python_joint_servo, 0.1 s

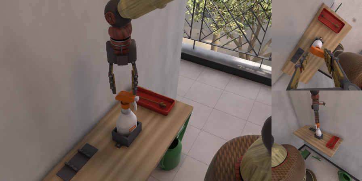R joints 22 0 28 95 0 56 -128, 511 -192 1120, 0 -1 -100, -96 -29 0, 56. Torso joints 261. Base. Camera 316 489 1715, 17 -74 -65, -98 -20 -2
arm.servo_j([0.380, 0.005, 0.493, 1.655, -0.004, 0.981, -2.243])
arm.gripper.move(0.056)
torso.move(0.261)
base.move(0.000, 0.000, 0.000)

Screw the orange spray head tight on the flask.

arm.servo_j([0.381, 0.006, 0.492, 1.655, -0.002, 0.981, -2.751])
